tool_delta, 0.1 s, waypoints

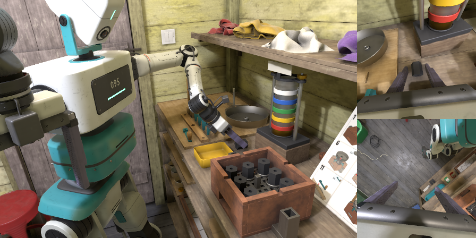R -232 266 317, 0 100 0, 61 0 79, 128. L 218 529 950, 65 74 16, 23 0 -97, 58. Base. Camera 1403, -3 40 92, 100 7 0

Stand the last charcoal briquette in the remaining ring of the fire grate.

R500501500 L491500509499499500500
